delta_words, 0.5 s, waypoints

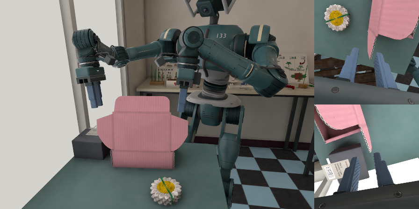R -207 205 645, 11 98 -15, -17 -13 -98, 26. L 74 208 602, -12 99 -10, 17 12 98, 28. Base. Camera 431, -1 31 95, 100 2 0

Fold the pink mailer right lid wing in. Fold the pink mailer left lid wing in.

R right 6 down 38 near 14 tipnear 3 ccw 4 tipleft 1 L right 11 down 36 away 8 tipnear 3 ccw 4 tipleft 1 B500500500
